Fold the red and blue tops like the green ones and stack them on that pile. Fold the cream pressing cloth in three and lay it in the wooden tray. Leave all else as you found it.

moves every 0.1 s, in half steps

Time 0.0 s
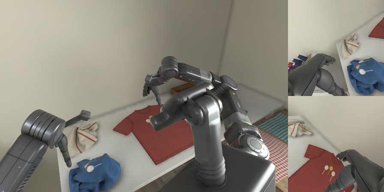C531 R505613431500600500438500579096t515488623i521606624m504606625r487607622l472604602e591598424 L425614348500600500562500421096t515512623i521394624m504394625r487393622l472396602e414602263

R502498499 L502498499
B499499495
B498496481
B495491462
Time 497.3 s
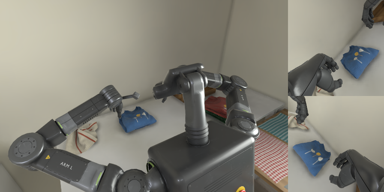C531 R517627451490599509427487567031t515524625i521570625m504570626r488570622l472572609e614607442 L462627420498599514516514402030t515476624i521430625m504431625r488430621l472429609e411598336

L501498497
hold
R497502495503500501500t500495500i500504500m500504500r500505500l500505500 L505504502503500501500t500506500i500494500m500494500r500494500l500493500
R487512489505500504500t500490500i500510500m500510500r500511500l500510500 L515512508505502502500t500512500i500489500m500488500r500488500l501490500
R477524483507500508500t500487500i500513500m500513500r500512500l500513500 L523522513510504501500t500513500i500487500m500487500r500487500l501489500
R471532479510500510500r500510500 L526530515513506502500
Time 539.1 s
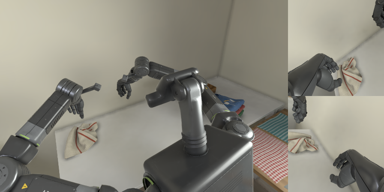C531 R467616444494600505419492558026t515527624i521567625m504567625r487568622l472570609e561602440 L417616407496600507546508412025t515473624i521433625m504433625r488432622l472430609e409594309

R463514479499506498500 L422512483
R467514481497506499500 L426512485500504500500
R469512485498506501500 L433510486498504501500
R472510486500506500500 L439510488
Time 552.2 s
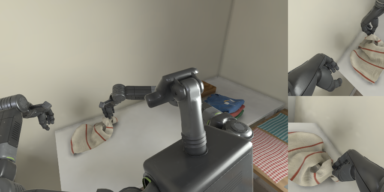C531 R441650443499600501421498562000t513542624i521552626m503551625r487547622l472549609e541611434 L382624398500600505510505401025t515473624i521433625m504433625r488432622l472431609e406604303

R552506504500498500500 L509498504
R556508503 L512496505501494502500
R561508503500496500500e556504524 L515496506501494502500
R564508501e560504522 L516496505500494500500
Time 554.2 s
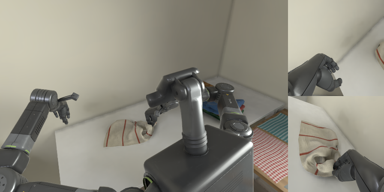C531 R504660434498600501418497557000t513542624i521552626m503551625r487547622l472549609e602617441 L400624408498600505530506405025t515473624i521433625m504433625r488432622l472431609e407601307

R541500480 L518498508500496500500e502494512
R538498482 L516496509500496500500
R532500483 L515498506
R519500490 L511498503
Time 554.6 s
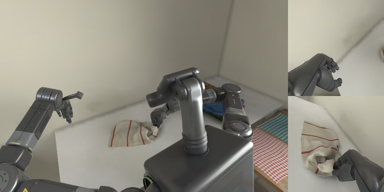C531 R512660430498600501418498557000t513542624i521552626m503551625r487547622l472549609e609617439 L403624410498600505532505405025t515473624i521433625m504433625r488432622l472431609e407600309

hold
hold
hold
hold
L520506498t500499500i500501500m500501500r500502500l500501500
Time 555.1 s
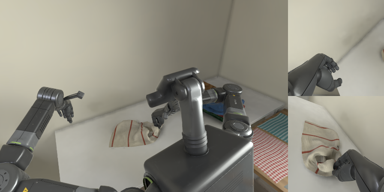C531 R512660430498600501418498557000t513542624i521552626m503551625r487547622l472549609e610617439 L403624410498600505532505405025t515473624i521433625m504433625r488432622l472431609e407600309

L536514499t501496499i500503499
L550522500t500499500i500501500
L555526500499498498500
L561532499
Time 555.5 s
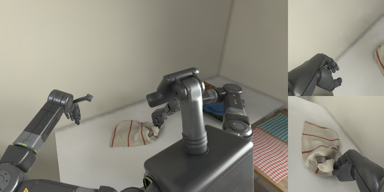C531 R512660430498600501418498557000t513542624i521552626m503551625r487547622l472549609e610617439 L411628410498600505533505406022t515472624i521434625m504434625r488434622l472431609e407601309

L567538498497500499500
L572542499497500499500
L577548499
L578554497497500499500e502506520
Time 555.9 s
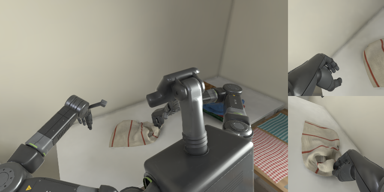C531 R512660430498600501418498557000t513542624i521552626m503551625r487547622l472549609e610617439 L426638410499600503533503406023t515472624i521434625m504434625r488434622l472431609e407603312

L580558496497500499500
L578558497
L573558497499500498500
L570556494497500499500
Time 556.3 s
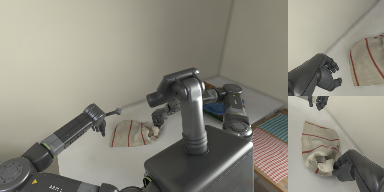C531 R512660430498600501418498557000t513542624i521552626m503551625r487547622l472549609e610617439 L439649410499600502533502406023t515472624i521434625m504434625r488434622l472431609e408605317

L567554493
L552550495497500499500
L536548494e506514524
L517548498499500498500
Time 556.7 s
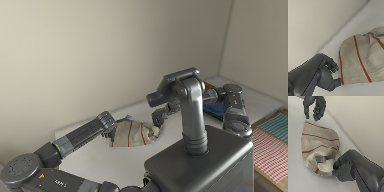C531 R512660430498600501418498557000t513542624i521552626m503551625r487547622l472549609e610617439 L450660409500600500533500406023t515472624i521434625m504434625r488434622l472431609e409608323

L507546496
L501530497
hold
hold
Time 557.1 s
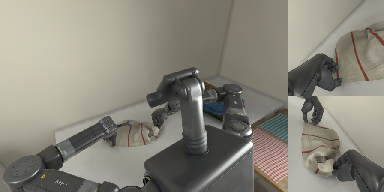C531 R512660430498600501418498557000t513542624i521552626m503551625r487547622l472549609e610617439 L451665409500600500533500406023t515472624i521434625m504434625r488434622l472431609e409611323

hold
hold
hold
L497498499
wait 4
L501500497
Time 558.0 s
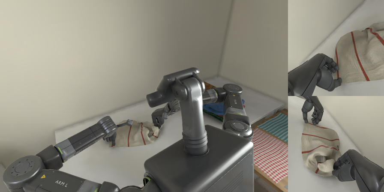C531 R512660430498600501418498557000t513542624i521552626m503551625r487547622l472549609e610617439 L450665409500600500533500406023t515472624i521434625m504434625r488434622l472431609e409611323

L501502497
L501504497
L499504498
L500504500
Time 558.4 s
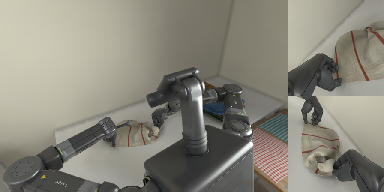C531 R512660430498600501418498557000t513542624i521552626m503551625r487547622l472549609e610617439 L450666409500600500533500406023t515472624i521434625m504434625r488434622l472431609e409612323

L500504500
hold
hold
Lt500495500i500505500m500505500r500506500l500505500
hold
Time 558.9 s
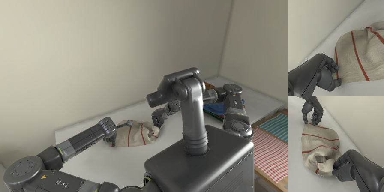C531 R512660430498600501418498557000t513542624i521552626m503551625r487547622l472549609e610617439 L450666409500600500533500406021t515472624i521435625m504435625r488435622l472432609e409612323

Li500505500m500505500r500506500l500505500
Lt500496500i500505500m500505500r500506499l500505500
Lt500496500i500505500m500505500r500506500l500505500
L501502497t500496500i500505500m500505500r500505500l500505500
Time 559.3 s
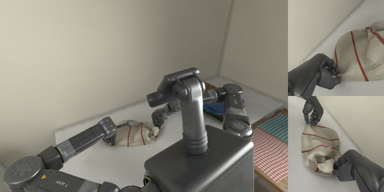C531 R512660430498600501418498557000t513542624i521552626m503551625r487547622l472549609e610617439 L450666409500600500533500406009t515466624i521442626m504442625r488444622l472440609e409612323

Lt500495500i500506500m500505500r500505500l500505500
Lt500495500i500506500m500505500r500506500l500505500
Lt500495500i500506500m500505500r500505500l501505500
L500504496t500495500i500506499m500505500r500505500l501505500
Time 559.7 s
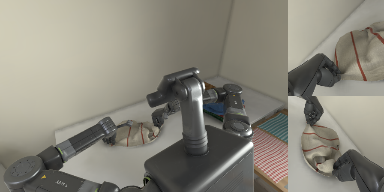C531 R512660430498600501418498557000t513542624i521552626m503551625r487547622l472549609e610617439 L450666409500600500533500406000t515462625i521448626m504448625r488450622l472446609e409612323

Lt500494500m500505500l500505500
L501504497t501495500m500501500l500504500
L501504497t502483494i499512496m501504498
Lt504470485i498519491m501508495
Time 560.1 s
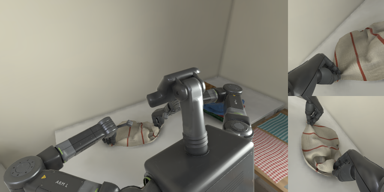C531 R512660430498600501418498557000t513542624i521552626m503551625r487547622l472549609e610617439 L450666409500600500533500406000t515460625i522449626m504450626r488453622l472451609e409612323

Lt505462478i497524488m501511493
L501502497t505463479m501511494
hold
L501502497
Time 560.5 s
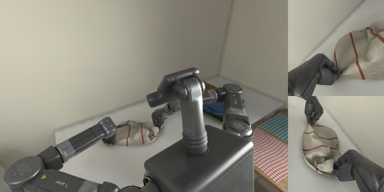C531 R512660430498600501418498557000t513542624i521552626m503551625r487547622l472549609e610617439 L450667409500600500533500406000t514457624i521450626m505451625r488453622l472451609e409612323

hold
hold
L501504497
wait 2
R500490500 L501490497
R501482502 L501476497
R500474504 L502460499
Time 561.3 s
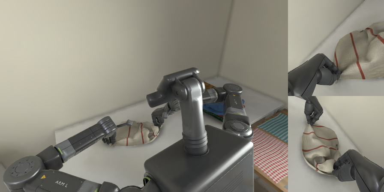C531 R512659430498600501418498557000t513542624i521552626m503551625r487547622l472549609e610616439 L450665409500600500533500406000t514457624i521450626m505450625r488453622l472451609e409611323

R501470506500498500500 L502452499
R502466512 L500446500500498500500
R502460517501496497500 L499442503498494501500
R503454523502496499500 L498438505498492501500
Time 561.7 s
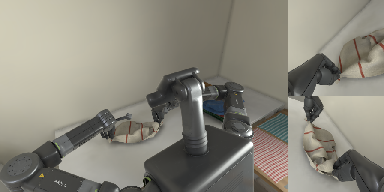C531 R513653432498600501417498556000t513542624i521552626m503551625r487547622l472549609e610614438 L450655409500600500535500406000t514457624i521450626m505450625r488453622l472451609e409607323

R504450528500496500500 L496436509500490500500e509464513
R505448534500496500500 L494438510500490500500e507466510
R504448537500494500500e505480497 L493440513500490500500e512470514
R504450537 L492448515500490500500e510474515
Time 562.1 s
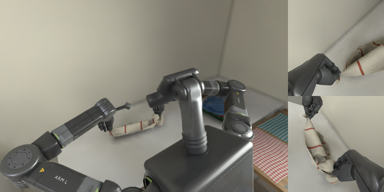C531 R513644438499600501416499554000t513542624i521552626m503551625r487547622l472549609e612611438 L449645411500600500540500408000t514457624i521450626m505450625r488453622l472451609e411601326

R505456534500496500500 L492454514500492500500
R504462532500496500500 L493464513500492500500t506465481
R502466529 L494468510
R501476518 L497480506500496500500
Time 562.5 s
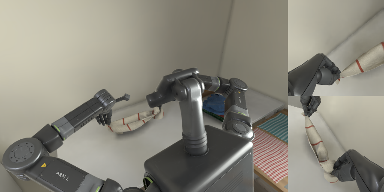C531 R514636446499600500414499551000t513542624i521552626m503551625r487547622l472549609e612609437 L448636414500600499545499411000t514457624i521450626m505450625r488453622l472451609e413597328

hold
L499496498
R501498497
hold
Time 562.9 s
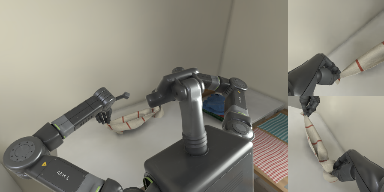C531 R514634447499600501414498551000t513542624i521552626m503551625r487547622l472549609e612608437 L447635415500600499546499411000t514457624i521450626m505450625r488453622l472451609e413596328

hold
hold
hold
R498498496
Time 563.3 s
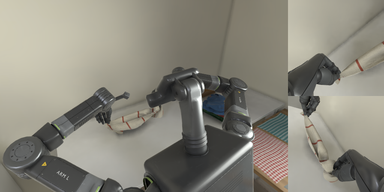C531 R514634447499600501414498551000t513542624i521552626m503551625r487547622l472549609e612608437 L447635415500600499546499411000t514457624i521450626m505450625r488453622l472451609e413596328

hold
hold
hold
hold
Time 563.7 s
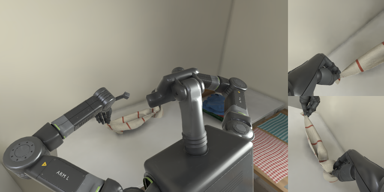C531 R514634447499600501414498551000t513542624i521552626m503551625r487547622l472549609e611608437 L447635415500600499546499411000t514457624i521450626m505450625r488453622l472451609e413596328

hold
hold
R498486505 L500486504503498501500
R497474515 L501474511503496501500
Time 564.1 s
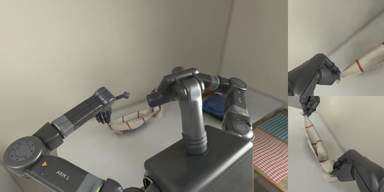C531 R514633447499600501414498551000t513542624i521552626m503551625r487547622l472549609e611608438 L447634416500600500547500411000t514457624i521450626m505450625r488453622l472451609e413596329

R494464522501500502500 L500462516503494501500
R493462524 L500460516501494502500
R492458527 L497456520501492502500
R492456532503498501500 L497454524503492501500
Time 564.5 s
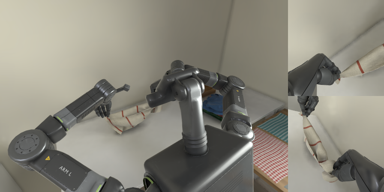C531 R512626453498600501414498551000t513542624i521552626m503551625r487547622l472549609e609606438 L447626420499600501551501414000t514457624i521450626m505450625r488453622l472451609e415593332

R490452537504500503500e481480503 L496450530504490503500
R488448541e477476503 L494448535504490503500
R485446544 L493444538504490503500
R486446549501500502500 L491444541504488503500
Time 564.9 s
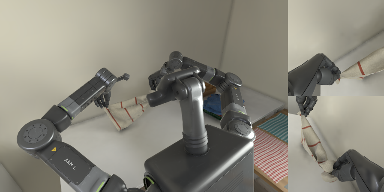C531 R510617462497600502414496551000t513542624i521552626m503551625r487547622l472549609e604602439 L446616427498600503556504417000t514457624i521450626m505450625r488453622l472451609e420587337

R484446550502500504500 L489446542504488503500
R485446552 L490446544506488503500
R486450549505500504500 L490450544506488503500e538472532
R486454549506500506500 L488454545507490505500
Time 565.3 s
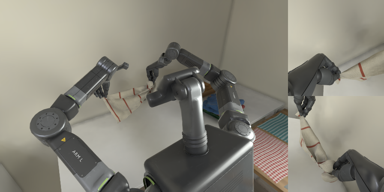C531 R507607472494600503414493551000t513542624i521552626m503551625r487547622l472549609e597598440 L443607436496600505563507422000t514457624i521449626m505450625r488453622l472451609e427583344

R486460546507500508500 L487458543506490506500
R487462543506500506500 L486462542507490505500
R489466538505500504500e470480500 L487468539506490503500
R487470534503500505500 L487472534505492504500
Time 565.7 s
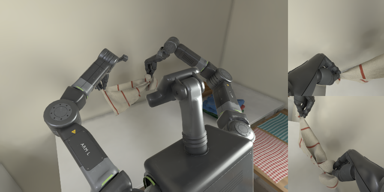C531 R504601480491599506414489550000t513542624i521552626m503551625r487547622l472549609e592596441 L441601444493599508567511426000t514457624i521449626m505450625r488453622l472451609e434579350

R489474531503500505500 L488474532505494504500
R489480526503500505500 L490480528505494504500
R493486517 L493486517
L496492505
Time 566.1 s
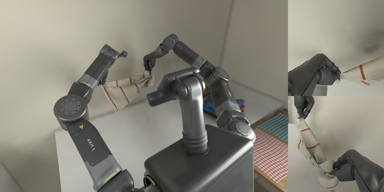C531 R502597486488599507415486550000t513542624i521552626m503551625r487547622l472549609e588594440 L439597450490599510569514429000t514457624i521449626m505450625r488453622l472451609e440578355

L498496496
hold
hold
hold
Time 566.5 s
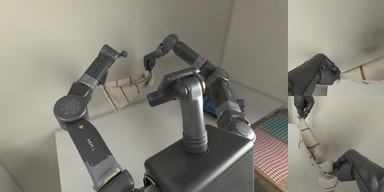C531 R502597486488599507415486550000t513542624i521552626m503551625r487547622l472549609e588594440 L439597450490599510569514429000t514457624i521449626m505450625r488453622l472451609e440578355

hold
L498500496
hold
hold
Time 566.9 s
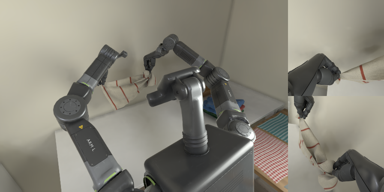C531 R502597486488599507415486550000t513542624i521552626m503551625r487547622l472549609e588594440 L439597450490599510569514429000t514457624i521449626m505450625r488453622l472451609e439578355

L500498496
hold
hold
hold
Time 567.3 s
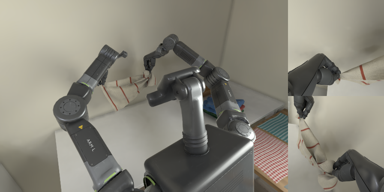C531 R502597486488599507415486550000t513542624i521552626m503551625r487547622l472549609e588594440 L439597450490599510569514429000t514457624i521449626m505450625r488453622l472451609e439578355

hold
hold
R500512496499502498500 L500514496499500498500
R501530493 L502530495
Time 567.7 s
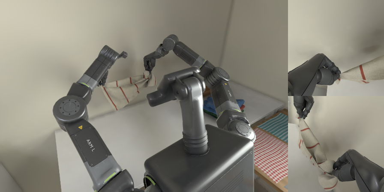C531 R502599486488599507415487551000t513542624i521552626m503551625r487547622l472549609e588594441 L439599450491599510569514429000t514457624i521449626m505450625r488453622l472451609e439578355

R502542492499504498500 L502542492498498496500
R503542489501504497500 L504542491
R506542485498504496500 L506542485496500497500
R507542483498502496500 L507544483
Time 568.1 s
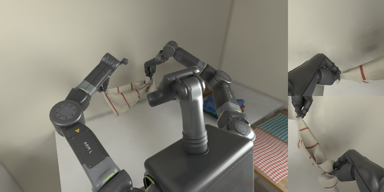C531 R503608484490599506416488553000t513542624i521552626m503551625r487547622l472549609e592598441 L440608448492599508569512429000t514457624i521449626m505450625r488453622l472451609e435582354

R509544479498502496500 L509544479496500497500
R512544475498504496500e527516499 L510546476e479514491
R514546467498506496500e532512496 L517546468498500496500
R521544459498506496500e538518495 L521546459498500496500
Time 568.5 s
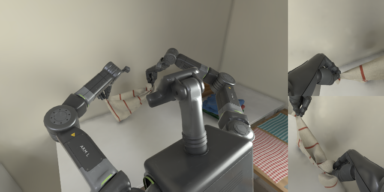C531 R506617479493600505417491556000t513542624i521552626m503551625r487547622l472549609e597602441 L443617444494600507570509429000t514457624i521449626m505450625r488453622l472451609e431585351

R525544450498506496500e542522493 L525544450498500496500
R528550446498506496500e545524491 L528550446496500497500
R528550446498506496500 L528550446496500497500
R528554446496506497500 L529556445496502497500
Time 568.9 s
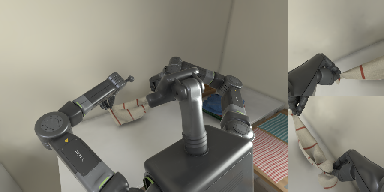C531 R512627469495600505420493559000t513542624i521552626m503551625r487547622l472549609e606606439 L448627434495600505570507429000t514457624i521449626m505450625r488453622l472451609e426588347

R528556446496506497500 L528556446496504497500
R527556445499506498500 L528556446496504497500
R529554445499506498500 L528556446496504497500
R529554445498506496500 L528554446498504496500
